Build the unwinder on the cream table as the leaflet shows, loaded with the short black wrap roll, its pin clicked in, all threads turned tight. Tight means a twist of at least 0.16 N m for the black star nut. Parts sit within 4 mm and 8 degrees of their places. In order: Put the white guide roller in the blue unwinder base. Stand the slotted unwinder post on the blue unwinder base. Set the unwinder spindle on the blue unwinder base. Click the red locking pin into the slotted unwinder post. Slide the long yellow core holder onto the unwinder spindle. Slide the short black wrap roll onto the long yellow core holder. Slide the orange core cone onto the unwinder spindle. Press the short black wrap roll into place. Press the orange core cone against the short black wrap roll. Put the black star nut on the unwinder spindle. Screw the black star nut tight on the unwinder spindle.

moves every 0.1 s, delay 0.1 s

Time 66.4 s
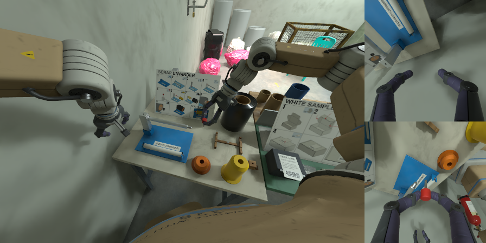C548 R524598346453588488524500403014t500485645i500516646e602530320 L437590327469589533438507422053t500535646i500466646e425503270 E479547

R446485516501512500500
R445487516501512501500
R447489515501512501500
R446491514501513501500
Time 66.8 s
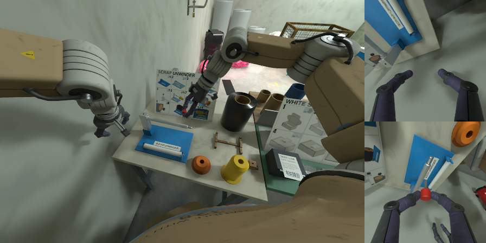C548 R501592354452588497507500400014t500485645i500516646e584527327 L437590326469589533438507422053t500535646i500466646e425503270 E479547

R446494514501514501500
R445496514501514501500
R445499514502514502500
R444502513502516502500
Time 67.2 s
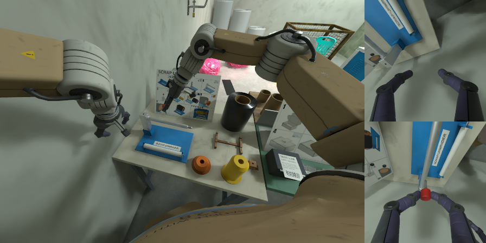C548 R478590360451587506487499401014t500485645i500516646e563527329 L437590326469589533438507422053t500535646i500466646e425503270 E479547

R447507511501517502500
R450510510502517502500
R462511508502514502500
R473509505502510502500
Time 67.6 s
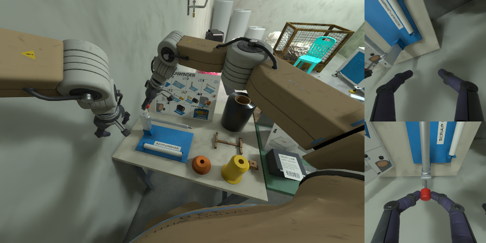C548 R456594365451586517465499406014t500485645i500516646e539529324 L437590326469589533438507422053t500535646i500466646e426502270 E479547

R487506503502506502500
R496502501
hold
R502499499
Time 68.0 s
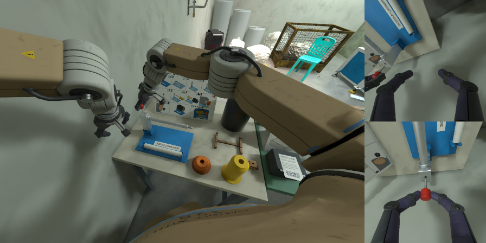C548 R450596367451584522458500409014t500485645i500516646e529532320 L437590326469589533438507422053t500535646i500466646e426502270 E479547

hold
hold
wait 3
R503499497
R504499496
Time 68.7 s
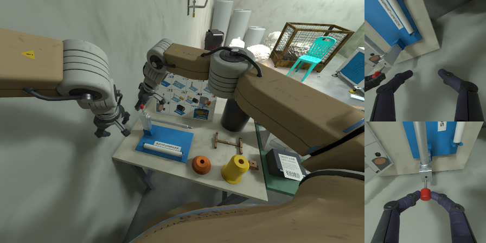C548 R450597367451584522458500409014t500485645i500516646e529532320 L437590326469589533438507422053t500535646i500466646e426503270 E479547

hold
hold
hold
R501504497
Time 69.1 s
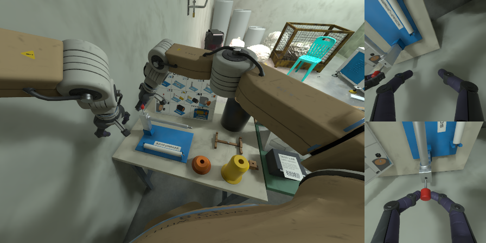C548 R451597367451584522458500409014t500485645i500516646e531532320 L437590326469589533438507422053t500535646i500466646e426503270 E479547

R502510496499500501500
R502513497
R501513498
R502518497
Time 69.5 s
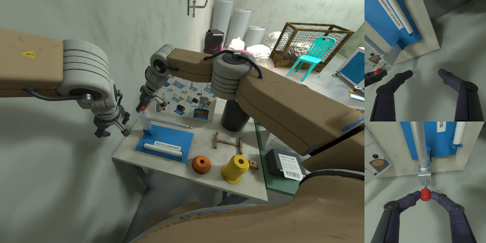C548 R451600367450584522458499409014t500485645i500516646e532534321 L437590326469589533438507422053t500535646i500466646e426503270 E479547

R503523497
R504527497
R503526498
R500506499t500517491i500476486
